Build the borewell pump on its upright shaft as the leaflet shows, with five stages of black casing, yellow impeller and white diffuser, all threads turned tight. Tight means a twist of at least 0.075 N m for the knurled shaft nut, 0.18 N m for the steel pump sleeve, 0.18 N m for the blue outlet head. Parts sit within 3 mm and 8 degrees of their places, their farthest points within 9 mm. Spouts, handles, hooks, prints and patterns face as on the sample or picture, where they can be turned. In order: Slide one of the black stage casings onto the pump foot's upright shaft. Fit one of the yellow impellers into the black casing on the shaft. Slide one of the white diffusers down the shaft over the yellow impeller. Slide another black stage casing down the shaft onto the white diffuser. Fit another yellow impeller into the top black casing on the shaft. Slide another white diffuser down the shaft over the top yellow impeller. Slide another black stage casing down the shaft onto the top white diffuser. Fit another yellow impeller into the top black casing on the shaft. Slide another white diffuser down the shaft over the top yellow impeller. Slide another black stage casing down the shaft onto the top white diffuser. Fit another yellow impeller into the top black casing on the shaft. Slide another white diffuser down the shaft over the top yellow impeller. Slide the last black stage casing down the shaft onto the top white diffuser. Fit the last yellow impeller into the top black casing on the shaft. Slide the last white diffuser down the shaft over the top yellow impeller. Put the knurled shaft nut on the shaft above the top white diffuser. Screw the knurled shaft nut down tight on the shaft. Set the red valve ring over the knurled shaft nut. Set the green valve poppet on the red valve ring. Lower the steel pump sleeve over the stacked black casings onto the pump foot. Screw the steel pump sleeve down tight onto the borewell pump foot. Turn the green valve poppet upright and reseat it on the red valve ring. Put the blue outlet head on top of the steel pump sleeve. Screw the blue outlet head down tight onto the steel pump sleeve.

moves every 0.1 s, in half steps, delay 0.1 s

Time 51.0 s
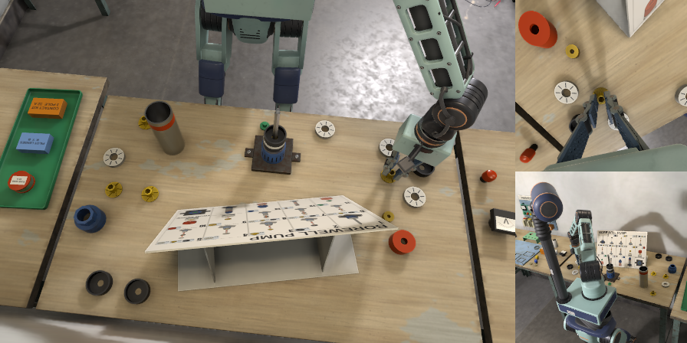C566 R588685335500600500410500544016e535557376

R461430507500490500500
R439424511500490500500
R423424514502490501500
R415426518502488501500
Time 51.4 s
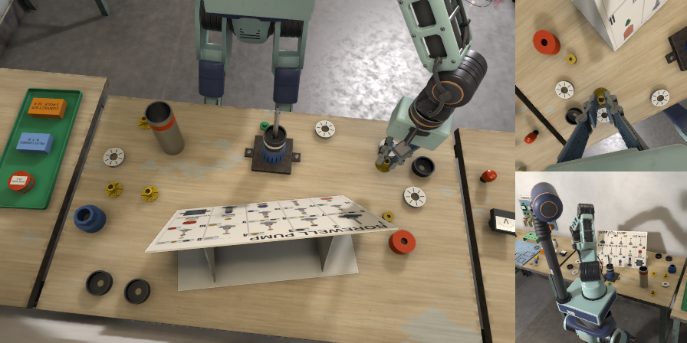C566 R576669338501600499407501537016e524542382

R415430518502488501500
R416430516502490501500e431444539
R416430516503490503500
R413430517503488500500
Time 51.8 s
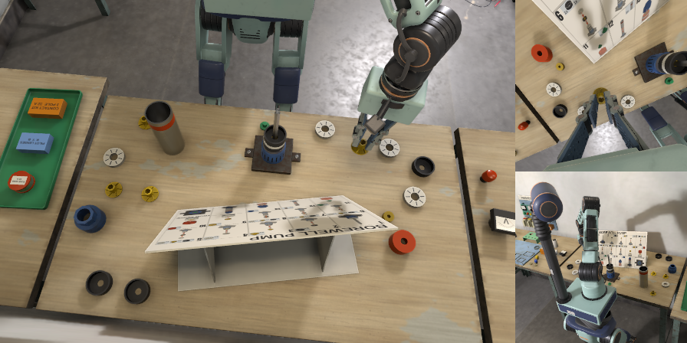C566 R558653341500600499404501529016e509529391

R413430517503488500500
R413430517502488501500
R416432516502490501500
R413436517502490501500
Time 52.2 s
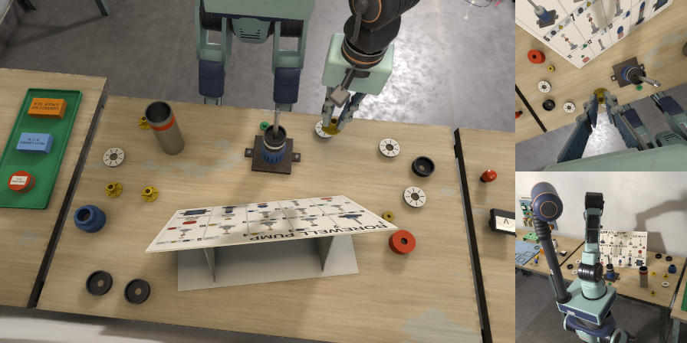C566 R539638345501600499402501521016e499519406

R405446520502488501500
R404464519502488501500
R416488516502490501500
R440506510502494501500
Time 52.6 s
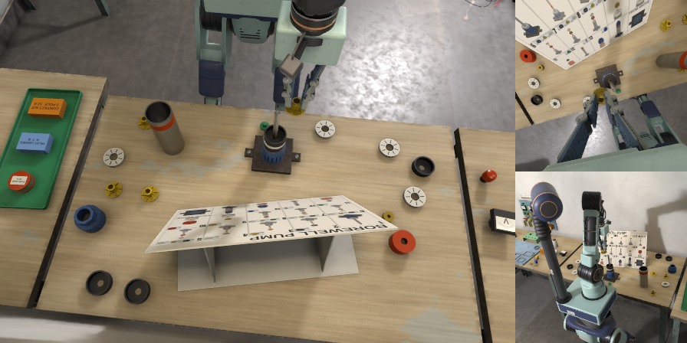C566 R519630349501600500401501512016e495514419

R468510504502496501500
R489504501
hold
hold
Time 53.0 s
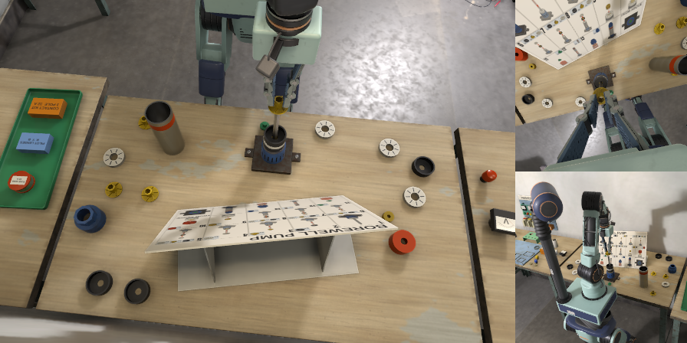C566 R515631349500600500401500511016e494514420

hold
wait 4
R500504500
R500508497
R500518497
